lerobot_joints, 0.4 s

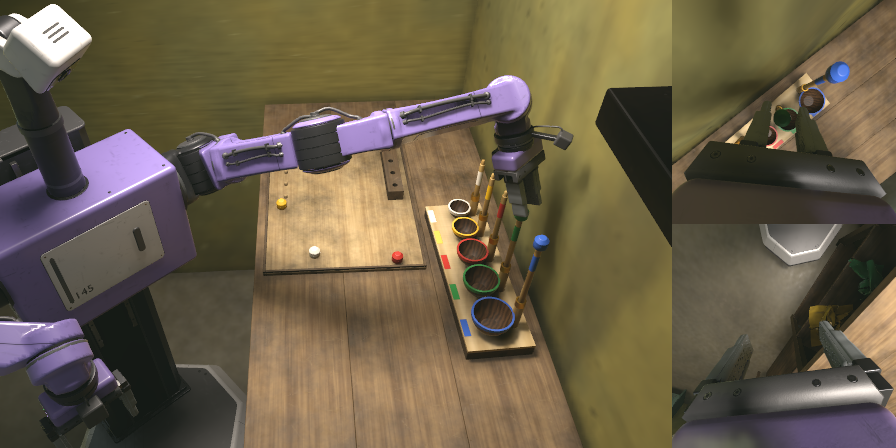R joints 158 40 38 133 -30 -76 81, 355 -161 182, 0 0 -100, 0 100 0, 94. L joints 119 16 -78 50 107 -98 148, 565 642 286, 41 2 -91, 4 -100 0, 36. Torso joints 694. Base. Camera 930 -194 1058, -52 49 -70, 68 73 0
{"right_j1.pos": 157.9, "right_j2.pos": 39.9, "right_j3.pos": 37.9, "right_j4.pos": 132.6, "right_j5.pos": -29.5, "right_j6.pos": -76.0, "right_j7.pos": 81.4, "right_grip.pos": 100, "left_j1.pos": 119.5, "left_j2.pos": 15.5, "left_j3.pos": -77.7, "left_j4.pos": 50.0, "left_j5.pos": 106.9, "left_j6.pos": -98.4, "left_j7.pos": 148.0, "left_grip.pos": 38, "t1.pos": 694.4, "forward.pos": 0.0, "left.pos": 0.0, "turn_left.pos": 0.0}

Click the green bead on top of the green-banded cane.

{"right_j1.pos": 157.8, "right_j2.pos": 39.9, "right_j3.pos": 37.9, "right_j4.pos": 132.7, "right_j5.pos": -29.7, "right_j6.pos": -75.9, "right_j7.pos": 81.4, "right_grip.pos": 100, "left_j1.pos": 117.4, "left_j2.pos": 13.6, "left_j3.pos": -78.5, "left_j4.pos": 54.8, "left_j5.pos": 109.4, "left_j6.pos": -97.0, "left_j7.pos": 144.1, "left_grip.pos": 38, "t1.pos": 695.0, "forward.pos": 0.0, "left.pos": 0.0, "turn_left.pos": 0.0}
